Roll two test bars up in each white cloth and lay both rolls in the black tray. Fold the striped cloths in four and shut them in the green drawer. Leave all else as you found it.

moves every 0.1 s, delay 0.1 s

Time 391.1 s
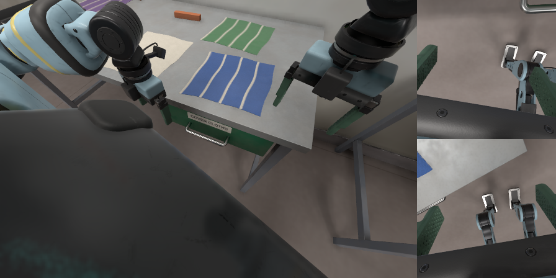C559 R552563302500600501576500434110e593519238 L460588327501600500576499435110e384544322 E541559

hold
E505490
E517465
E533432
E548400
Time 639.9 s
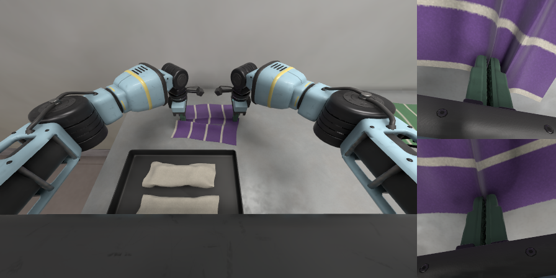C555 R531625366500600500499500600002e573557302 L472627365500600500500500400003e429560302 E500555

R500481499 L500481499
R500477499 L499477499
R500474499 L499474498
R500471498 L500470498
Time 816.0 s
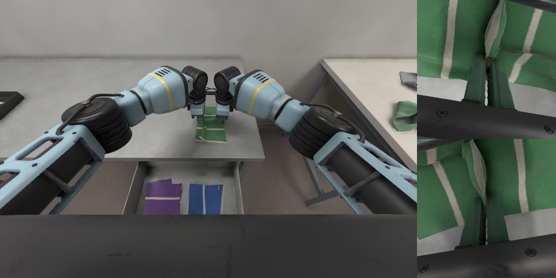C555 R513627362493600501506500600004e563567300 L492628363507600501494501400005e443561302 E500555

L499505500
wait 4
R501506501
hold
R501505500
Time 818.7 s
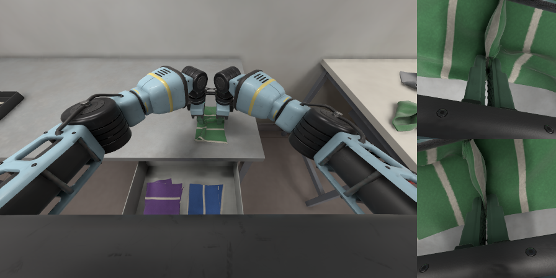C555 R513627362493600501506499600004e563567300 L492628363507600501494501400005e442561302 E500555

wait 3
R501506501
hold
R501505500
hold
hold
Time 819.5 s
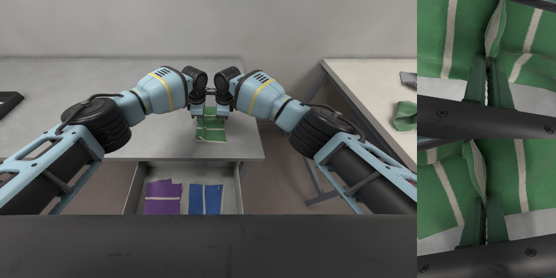C555 R513627362493600501506499600004e563567300 L492628363507600501494501400005e443561302 E500555

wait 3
R501506501
hold
R501505500
hold
hold
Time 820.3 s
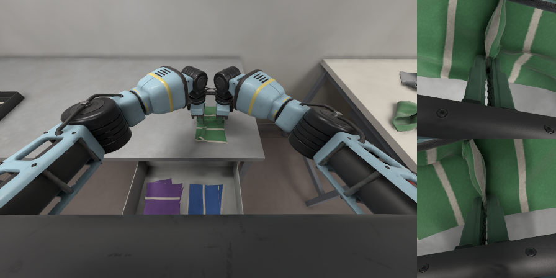C555 R513627362493600501506499600004e563567300 L492628363507600501494501400005e443561302 E500555

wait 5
R501504501 L499503501
R501502501 L499500501
R501497500 L500496500499500500500
R501492500 L500491500
R501486500 L500485500
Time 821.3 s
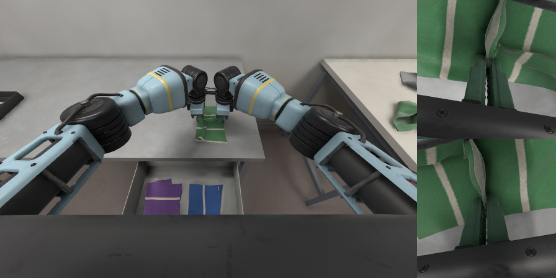C555 R513626362493600501506500600004e564567300 L492627363507600500494500400005e442561302 E500555

R500482499499500500500 L500481499
R500478498 L500477497499500501500
R500474497 L499474496
R500471495 L499471495
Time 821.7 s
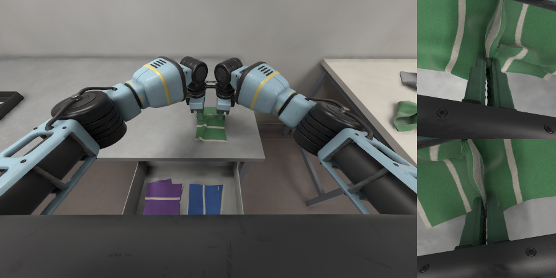C555 R513618361493600500506500600004e565564301 L492619362507600499494500400005e441557303 E500555

R500469494 L500469495
R500469493 L500469493
R500471492 L499471491500499500500e488484502
R500474488500499499500 L500474486
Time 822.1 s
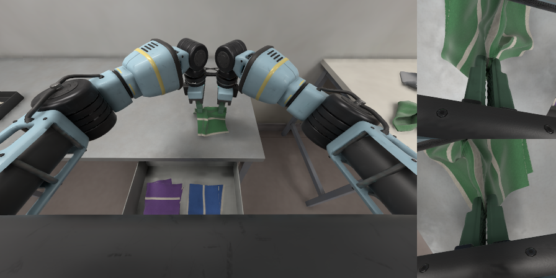C555 R513605359493600500506500600004e568559302 L492606360507600499494500400005e436551304 E500555

R500477483499498499500e512490500 L499476482500498500500
R500480478499498500500 L499480477
R500483476499498500500 L500483475499498500500
R500486477499497500500 L500486475499497500500
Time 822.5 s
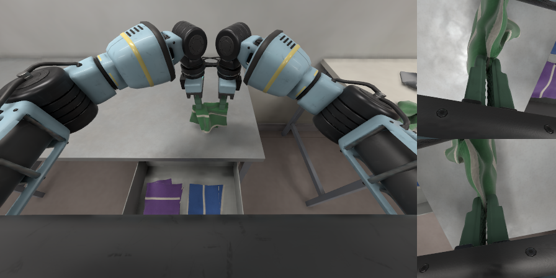C555 R513594352493600500504500600004e574555302 L492595352507600500496500400005e429546304 E500555

R500488481e512494499 L500488479
R501492486500499500500e510491500 L500492485500499500500
R500495491500499500500e506492500 L499495491
R500498496 L500497496
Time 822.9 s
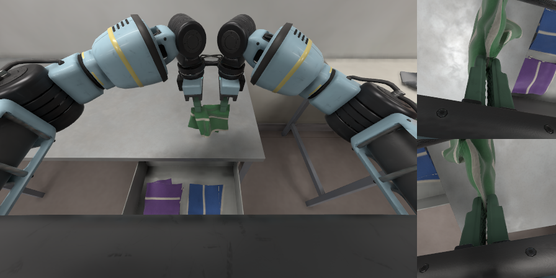C555 R513589343493600500501500600004e579553302 L492590343507600500500500400005e423545303 E500555

hold
hold
hold
hold
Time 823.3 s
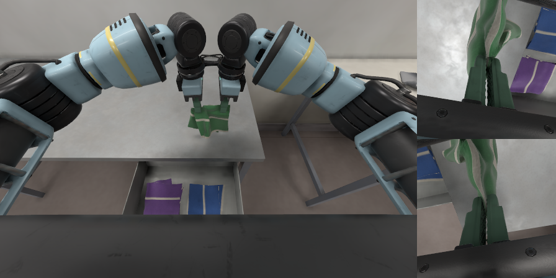C555 R513588342493600500500500600004e579552302 L492589342507600500500500400005e423545303 E500555

B493501500
B480504500
B465507500
B456509500
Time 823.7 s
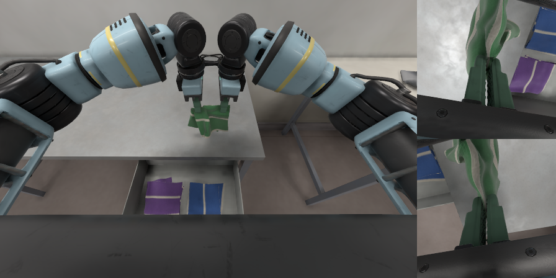C555 R513589342493600499500501600004e579552300 L492590342507600499500499400005e423545301 E500555

B455509501
B463507501
L500502503 B479504500
hold
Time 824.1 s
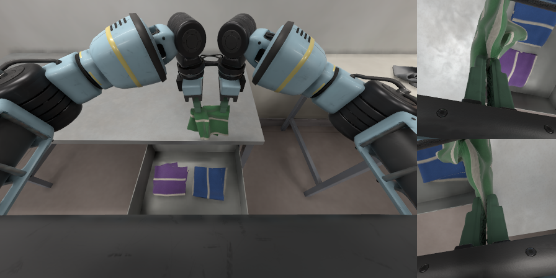C554 R513588343493600500500500600004e580552303 L492589343507600500500500400005e423545304 E500555

hold
hold
hold
hold
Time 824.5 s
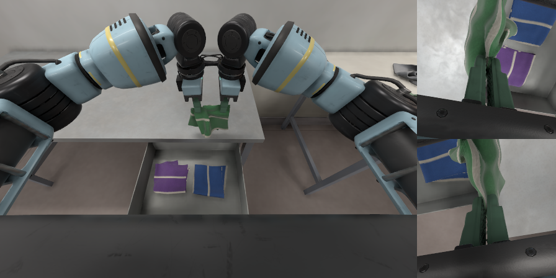C555 R513589342493600500500500600004e579552301 L492589342507600500500500400005e423545302 E500555

hold
hold
hold
hold
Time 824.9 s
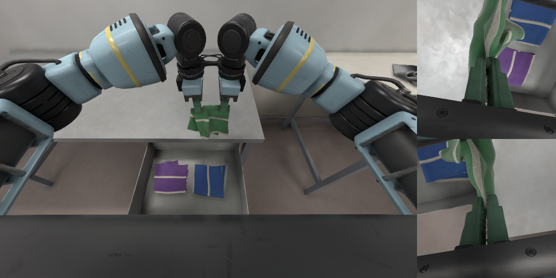C555 R513588342493600500500500600004e579552302 L492589342507600500500500400005e423545303 E500555

hold
R500500496 L500500496
R499500491501500500500 L499500491501500500500
R499500484503500500500 L498500484503500500500
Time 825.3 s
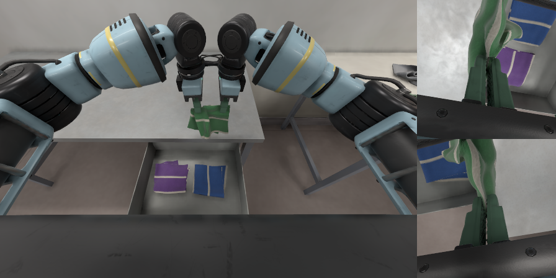C555 R513588342493600500500500600004e580552302 L492589342507600500500500400005e423545303 E500555

R498500477504500500500 L498501478504500500500
R498504473505500500500 L499505474506500500500
R498509473507500500500 L499509473507500500500
R499516478508500500500 L499517477508500500500
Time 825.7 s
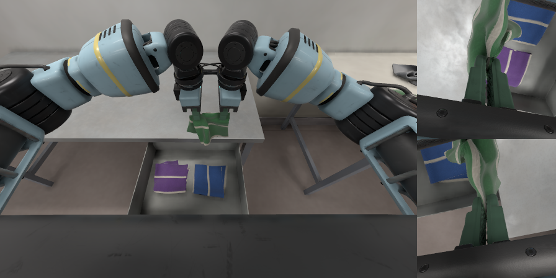C555 R512589333493600506500494600004e584555300 L491590333507600507500507400005e417546301 E500555

R499523484509499500500 L499523484509500500500
R500530490510499500500 L499530491510500500500
R500533494511500500500 L500533495511500500500e494514496
R500533497512500500500 L500533497512500500500e497513497
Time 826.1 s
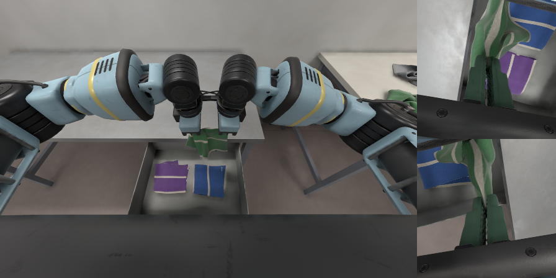C555 R511599325493598520500480598004e589561297 L491599325507598520500520402005e412552300 E500555

R500532498512500500500 L500532499513500500500
R500531499513500500500 L500531500513500500500
R500529501514500500500 L500528501513500500500
R500528502514500500500e503514493 L500528502513500500500
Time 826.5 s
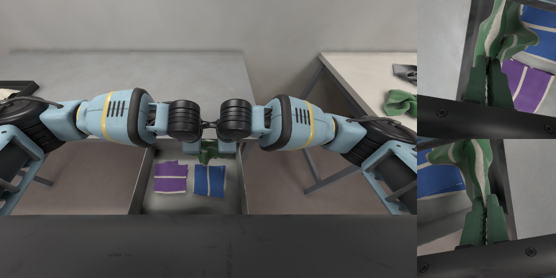C555 R511612325493592538500462592004e591569294 L491614325507592538500539408005e410558298 E500555

R500526502513500500500 L500526502514500500500
R500523502512500500500 L500523503513500500500
R500520502512500500500 L500520503512500500500
R500516503511500500500 L500516503510500500500
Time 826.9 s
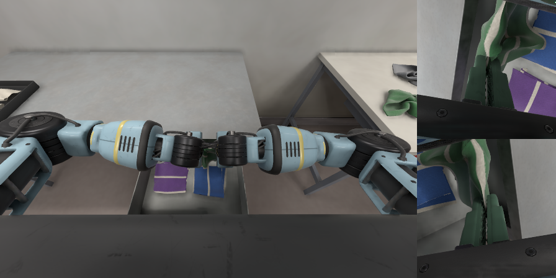C555 R511624326493583555500444583004e592576291 L491625326507583556499556417005e411567296 E500555

R500512502508499500500 L500511502508500500500
R500507501505499500500 L500507502506500500500
R500504501503500500500 L499504501504500500500
R500502501502500500500 L499502500
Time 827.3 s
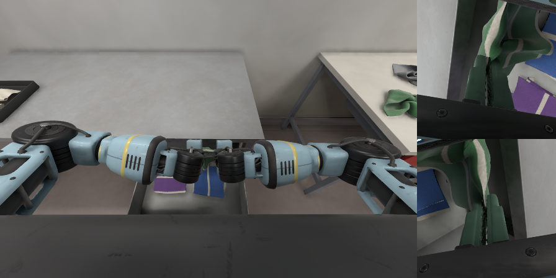C555 R511629326493575565500434575004e592580289 L491630327507575566499566425005e412571295 E500555

hold
hold
hold
hold
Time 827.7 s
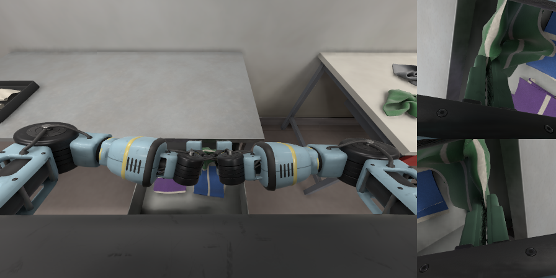C555 R511630327493574567500433574004e592580289 L491631327507574567499567426005e412572294 E500555

hold
hold
hold
hold
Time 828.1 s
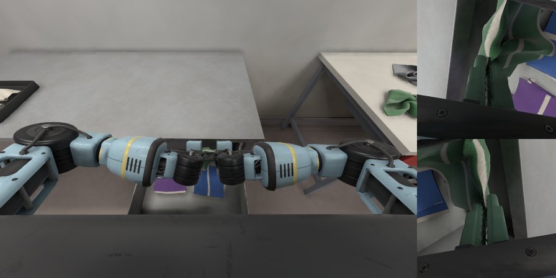C555 R511630327493574567500433574004e592580289 L491631327507574567499567426005e412572294 E500555

hold
hold
hold
R500500499
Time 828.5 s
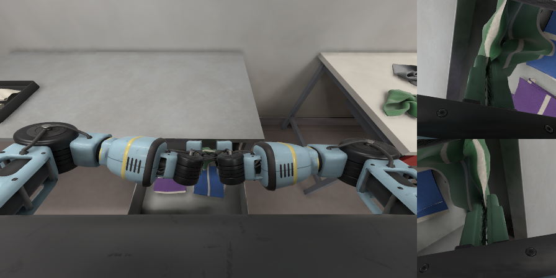C555 R511630327493574567500433574004e592580289 L491631327507574567499567426005e412572294 E500555

R501501496501501500500 L500501497501499500500
R501504490502501500500 L501504491
R500512474500500500500 L501512475e503511497
R500520459498500500500e499516491 L500519460499500500500e504517494
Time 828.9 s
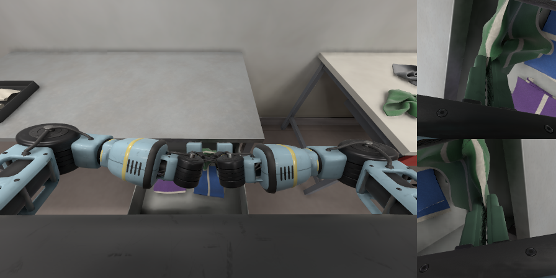C555 R512631325494573568500432573004e592581288 L491632325507574567500567426005e413573294 E500555

R500525457496500500500e498518489 L500525457496500500500e504521491
R500527464495500500500e498517488 L500528464494499500500e504520491
R500524474494500500500e498513491 L500524474494499500500
R501517484495500500500 L500516484495500500500
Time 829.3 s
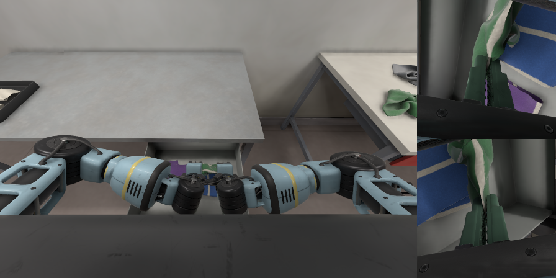C555 R511641308493577564500436577004e591589284 L491642308507577563500564423005e415581291 E500555

R501509492 L500508493
hold
hold
hold
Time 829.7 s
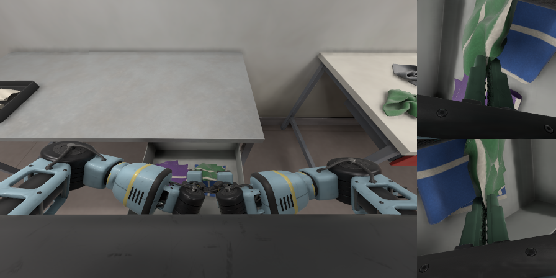C555 R512645303493579560500439580004e591591282 L491646304507580560500560420005e415584289 E500555

hold
L500500500
R500499501
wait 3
R500501499499500500500 L500501499
R500502497 L500502497499500500500
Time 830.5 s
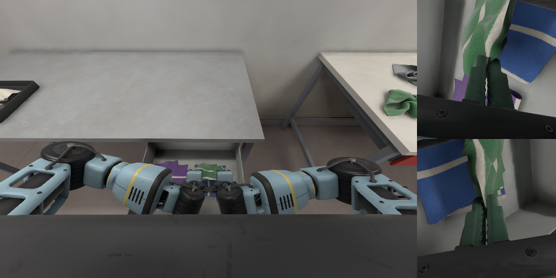C555 R512645304493579560500439580004e591591282 L491646304507580560500560420005e415584289 E500555

R500503496498500500500 L500503496498500500500
R500504495 L500503496
R500504495498500500500 L499503495498500500500
R500504495 L500504495
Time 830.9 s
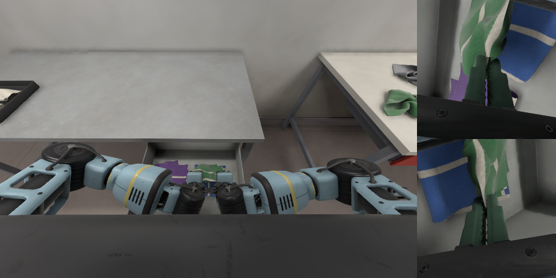C555 R511646302493581559500441581004e591592281 L491647302507581559500559419005e415585289 E500555

R500503495498500500500 L500504495498500500500
R500504495 L500504495
R500503495498500500500 L500503495498500500500
R500504495498500499500 L500504495
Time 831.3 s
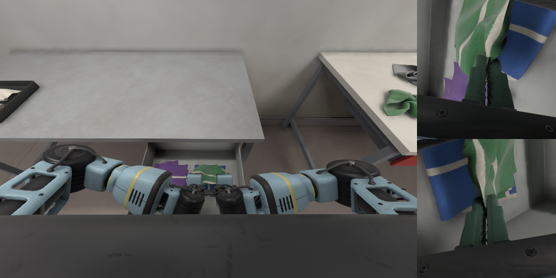C555 R511648300493582556500443582004e591593281 L491649300507582556500556417005e415586288 E500555

R500503495498500499500 L500504495498500500500
R500504495498500500500 L500504495498501500500
R500503495498500500500 L500503496498501500500
R500504495498500500500 L500503495498500500500
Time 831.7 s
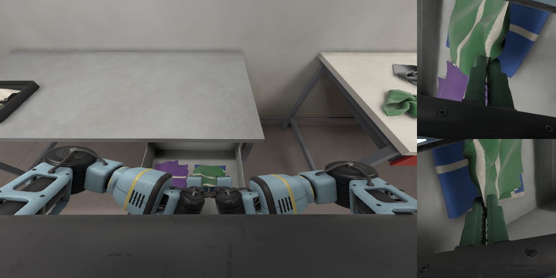C555 R511650298493584554500446584004e591593280 L491651298507584554500554416005e415586288 E500555

R500503495498500500500 L500503495
R500503495 L500503495499500500500
R500503497499500500500 L500503497499500500500
L500501499499500500500
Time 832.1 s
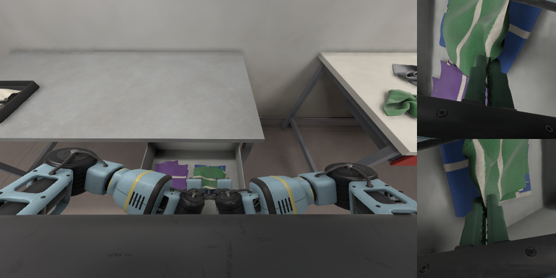C555 R511651296493585552500448585004e591594279 L491652296507585552500552415005e415587287 E500555

hold
L500500500
hold
R500500499500500500520 L499500500500500500519
L500500500
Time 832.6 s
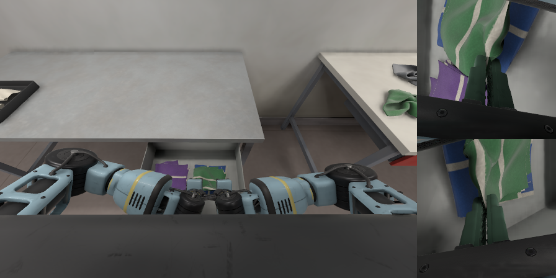C555 R511652296493586551500449586004e591594279 L491652295507586551500551414005e415588287 E500555

R500500500 L500500500
hold
hold
hold
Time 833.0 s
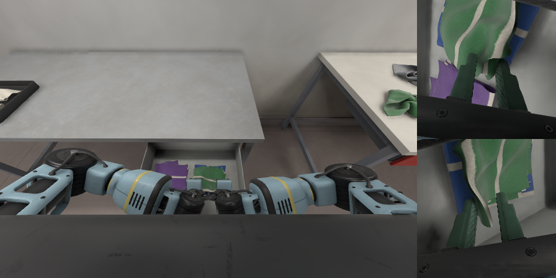C555 R511651295493586551500449586024e591595279 L491652295507586551500551414024e415588287 E500555

R500499498 L500500498
R500498495499501500500 L500499495499500500500
R500495492498500500500 L500495492498500500500e501498502
R500492491498500500500 L500492491498500500500e501496503
R501487492498500500500 L500488491498500500500
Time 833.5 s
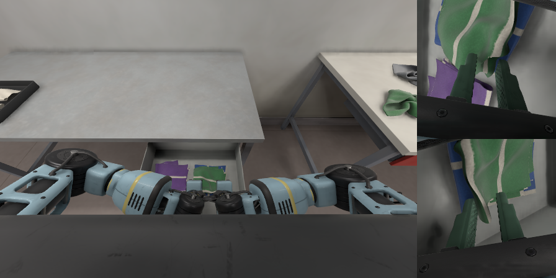C555 R511650293493586550500450587024e591595279 L491651293507586550500550414024e415587287 E500555

R500484493497500500500 L500484493497500500500
R501481496496500500500e501492507 L499481496496500500500
R502479499496500500500e502489508 L497479499496500500503
R506476505494500500500e507486508 L494476504494500500500
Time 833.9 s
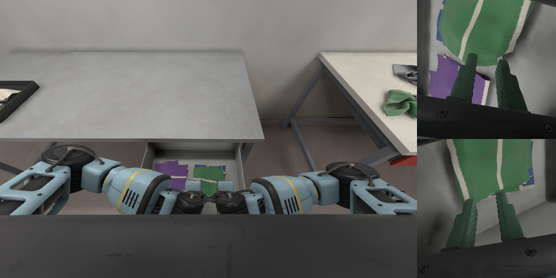C555 R512644290493588546500454589024e591593281 L491645290507588546500546411024e414585288 E500555

R509473510491500500503e511482509 L491473510492500501500
R512471515490501499500e513478509 L488472515490500501500
R514471518490501499500e514476508 L487471517489500501503
R513471518490500499500 L487471517489500501500
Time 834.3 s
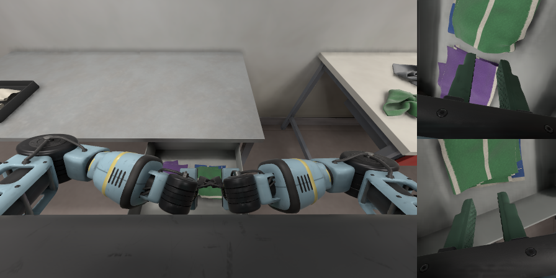C555 R515632294494593536501464593027e595585284 L487633294507593536500536407027e408576291 E500555

R512474516490500499503 L487473515490500501500
R509480512493501499500 L490480512493499500500
R506487508495500500500 L494488508495499500500
R503494504 L497494504
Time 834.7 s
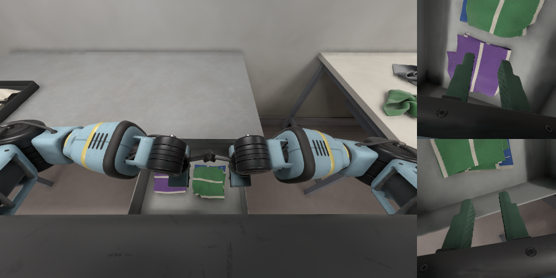C555 R520621301495597523501477597030e600577287 L482622301506597523500523403030e402567292 E500555

hold
hold
R500500500
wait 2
R501500500 L499501501500498500500
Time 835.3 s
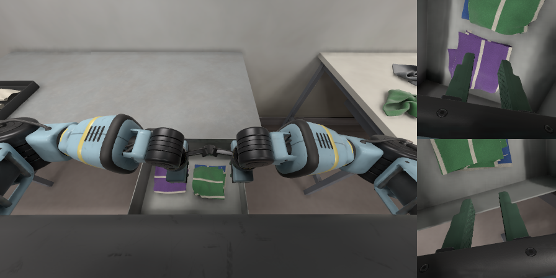C555 R521619302495598521500479598030e601575287 L481621302506598521500521402030e401566292 E500555

R502499500 L497502503500495499503
R503499501500501499500 L496504506500492497500
R504499502 L494505508500489496500
R505498502499500499500 L492506508500487496500
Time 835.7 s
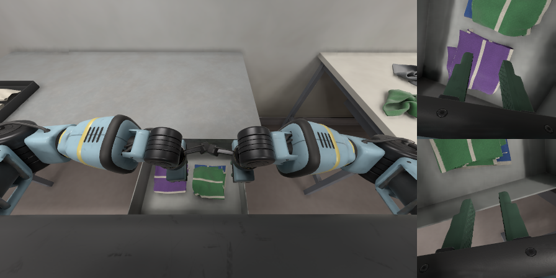C555 R522619302496598521501479598030e601575287 L480622304507598521510520403033e400567291 E500555

R506498502 L492507508500486496503
R507498502 L492507510500486496500
R506498502499500499500 L492507510500486495500
R506498502 L491507509499485495500e491502493
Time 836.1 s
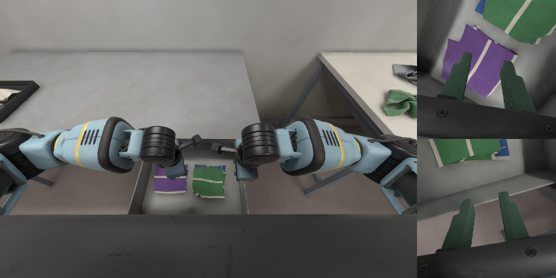C555 R525618303496598520500480598030e603574286 L476625308508597522531519407036e396569288 E500555

R506498502 L491507509499485495504
R506498502500500499500 L492506510500486496500
R506498502 L492507510500486496500
R506498502 L492507510499485495500
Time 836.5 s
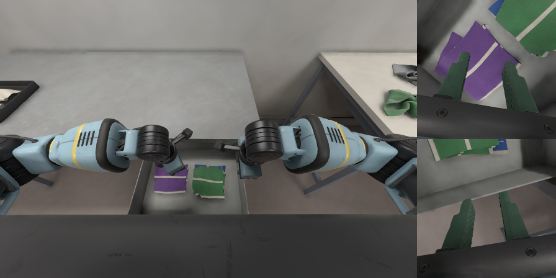C555 R528617304498598519500481598030e605573286 L473628312510597523552515416040e392571285 E500555

R506498501499501499500 L492507509499485495504
R506498501 L492506509499486495500
R506498502 L492507509499486495500
R506498502499500499500 L491507509499486495500
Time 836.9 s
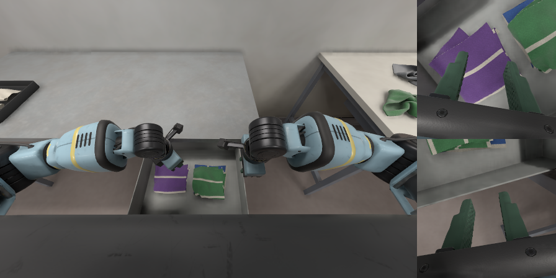C555 R530616305499598518501482598030e607572285 L469631316512596524570509429044e389573281 E500555

R506499502 L492507510499486495504
R505499502 L493508509499487496500
R505499501 L494511509500489497500
R504498501500500499500 L497515508500492497500
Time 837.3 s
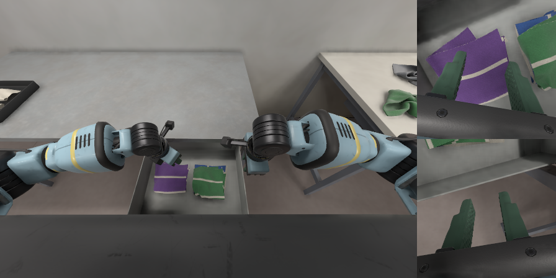C555 R533616305500598517501483598030e609571284 L466634320513596525584503445048e387576278 E500555

L499519508500494498500
L502522507500497499500e506507501
L504524507
L504525507
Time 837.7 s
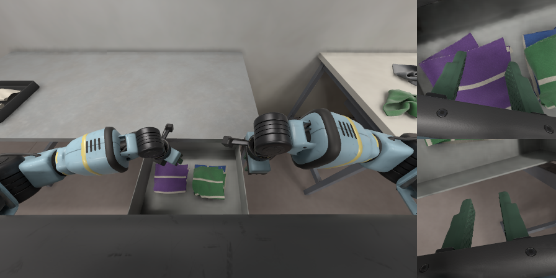C555 R534615305501599517501483599030e609570284 L466643323514596526587501451048e388579277 E500555

L503524506
L503520506
L502515505
L502511503
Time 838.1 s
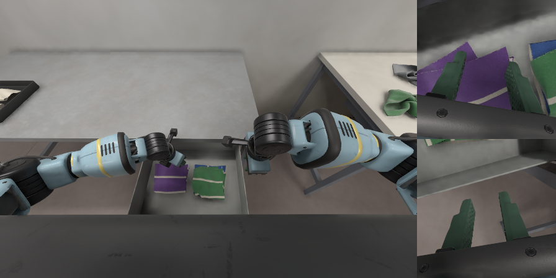C555 R534615305501598517501483598030e609570284 L467653326514596526587501451048e392583277 E500555

L501506502
hold
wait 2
L500501500
L500503501501499499500
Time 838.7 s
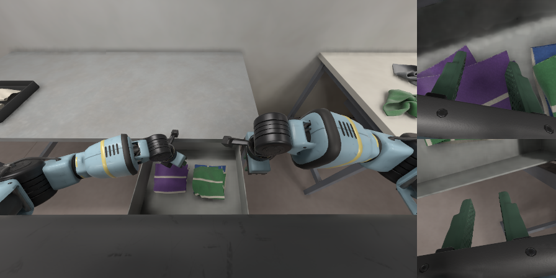C555 R534615305501598517501483598030e609570284 L467655327514596526587501451048e393585277 E500555

L501505501502499498497
L500506502502499498500
L500505502502499498500
L501505502503499499500
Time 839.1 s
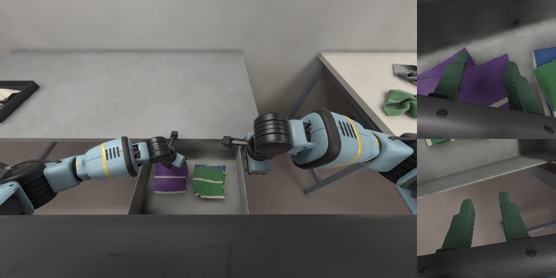C555 R534615305501598517501483598030e609570284 L467657327516595528588500452045e393586276 E500555

L501505502503499499500
L501506502502499498500
L500505502502499498500
L500505502502499499500
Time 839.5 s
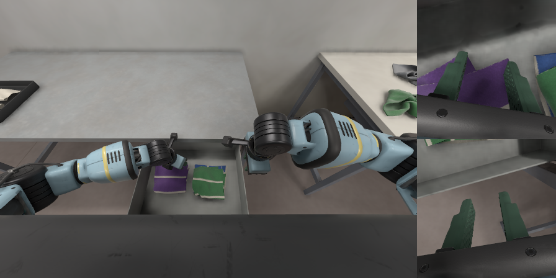C555 R534615305501598517501483598030e609570284 L468659328517593532589499454045e393588275 E500555

L500505502502499499500
hold
hold
hold
